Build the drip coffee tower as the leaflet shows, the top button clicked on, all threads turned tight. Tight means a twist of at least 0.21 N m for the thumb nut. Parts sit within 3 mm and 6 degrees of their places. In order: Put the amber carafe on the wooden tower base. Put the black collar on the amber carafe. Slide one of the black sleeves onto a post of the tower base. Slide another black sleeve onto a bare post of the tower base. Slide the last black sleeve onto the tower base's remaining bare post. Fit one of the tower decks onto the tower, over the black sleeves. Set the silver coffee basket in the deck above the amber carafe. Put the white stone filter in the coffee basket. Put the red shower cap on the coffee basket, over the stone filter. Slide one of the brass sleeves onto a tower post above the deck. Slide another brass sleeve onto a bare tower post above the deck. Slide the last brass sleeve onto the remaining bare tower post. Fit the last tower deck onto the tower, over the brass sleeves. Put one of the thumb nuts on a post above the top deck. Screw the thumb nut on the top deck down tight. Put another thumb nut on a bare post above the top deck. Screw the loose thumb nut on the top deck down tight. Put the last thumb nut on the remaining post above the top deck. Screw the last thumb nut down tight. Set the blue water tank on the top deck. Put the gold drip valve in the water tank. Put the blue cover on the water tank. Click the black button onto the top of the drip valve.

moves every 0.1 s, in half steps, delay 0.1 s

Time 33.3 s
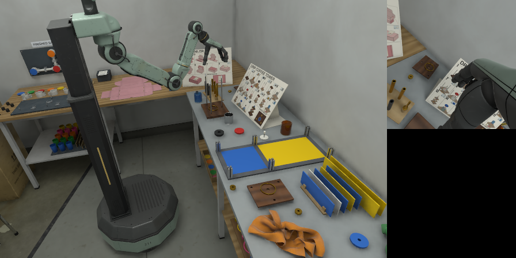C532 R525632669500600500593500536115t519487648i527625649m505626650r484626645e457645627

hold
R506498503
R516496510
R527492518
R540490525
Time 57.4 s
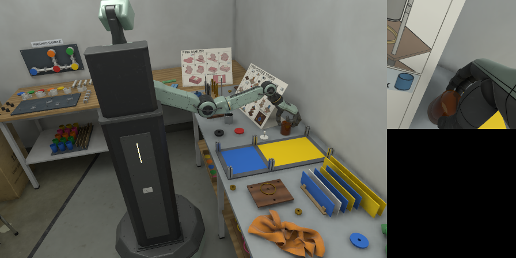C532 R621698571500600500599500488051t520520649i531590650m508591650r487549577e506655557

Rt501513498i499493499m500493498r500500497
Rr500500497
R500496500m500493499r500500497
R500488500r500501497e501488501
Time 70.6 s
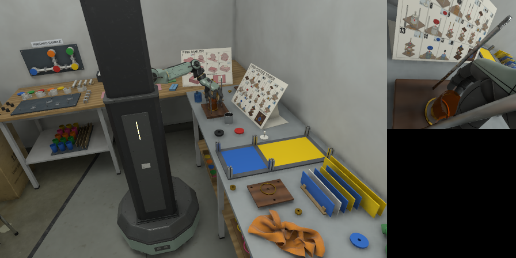C532 R520692649500600498588499453064t519514649i531597650m508598650r487549577e426625606

R499476499
R499458499t500501500
R500442500
R500426500
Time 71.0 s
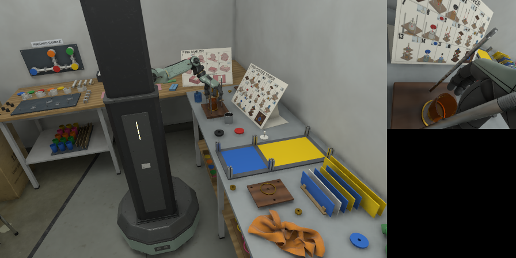C532 R520684649500600498588499453063t519515649i531597650m508598650r487549580e425626605

R500412500
R501402501
R501398501
R500402500
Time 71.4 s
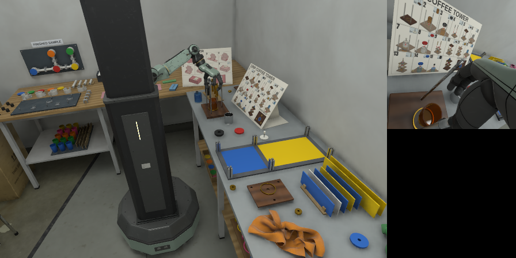C532 R520663649500600498588499453063t519515649i531597650m508598650r487549580e427625607

R500410500
R500430494t500497500i500503500m500502500
R494456483
R490486467499498501500
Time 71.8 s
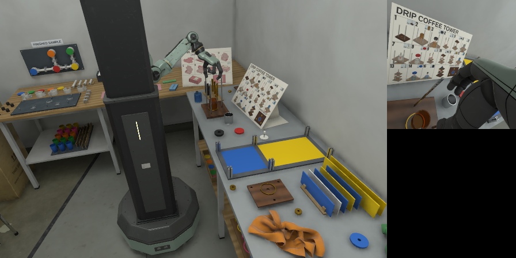C532 R520647647500600498588499453066t519513649i531599650m508599650r487549580e430624609

R484514451
R479536434500498500500
R476548419501496499500
R477552412
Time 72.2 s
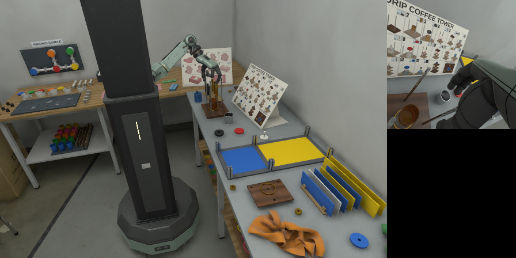C532 R516654634500600498589500455068t519512649i531599650m508599650r487549580e420627599

R481554411500498500500
R487556411500496500500
R493558414
R500560415501496499500
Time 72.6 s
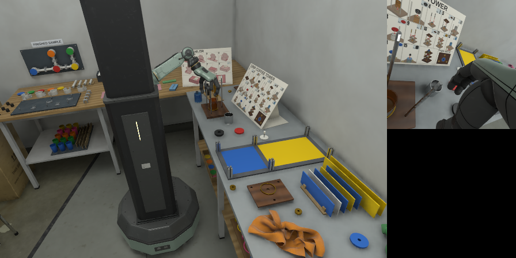C532 R513666614499600499590500457068t519512649i531599650m508599650r487549580e407628590

R507562417
R514564415499496499500
R523564418499496499500
R527564422
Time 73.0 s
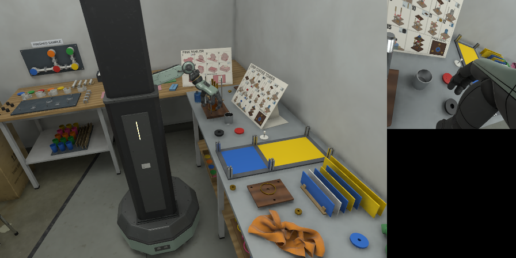C532 R515680596499600500592501460068t519512649i531599650m508599650r487549580e402628589

R531566424500498497500
R532568431500496497500
R531566441
R524558456
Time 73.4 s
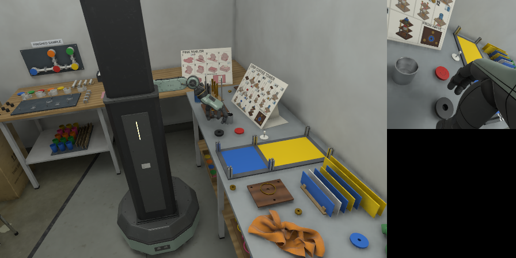C532 R522695581500600501593501462068t519512649i531599650m508599650r487549580e407628590

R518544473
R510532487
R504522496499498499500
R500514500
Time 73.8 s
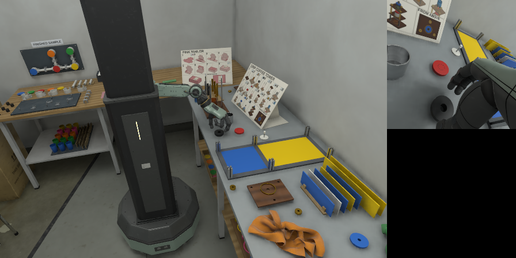C532 R524702577500600500593500463068t519512649i531599650m508599650r487549580e410628590

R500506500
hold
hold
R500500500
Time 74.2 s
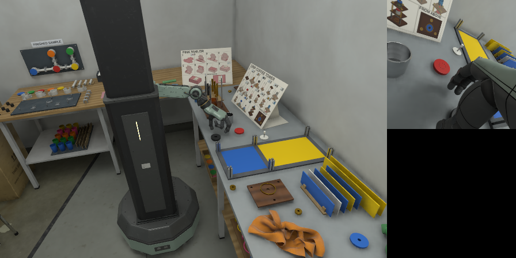C532 R524703577500600500593500463068t519512649i531599650m508599650r487549580e410628590

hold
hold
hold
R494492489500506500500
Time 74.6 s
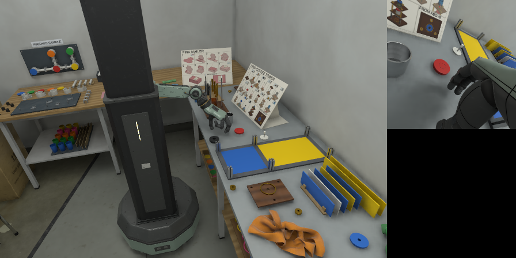C532 R524703577500600500593500463068t519512649i531599650m508599650r487549580e410628590

R487484476500514500500
R479472462500520500500
R474466452500524500500
R474480452499524501500
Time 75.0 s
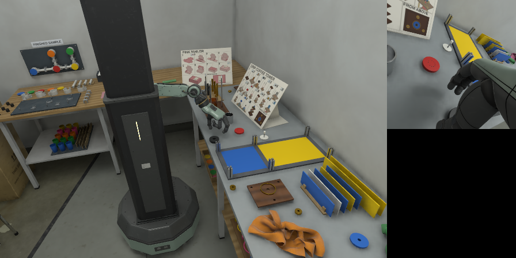C532 R520698569501600500587500450068t519512649i531599650m508599650r487549580e407628590

R476502459499520501500
R484520470499516501500
R491528483500510500500
R496526490
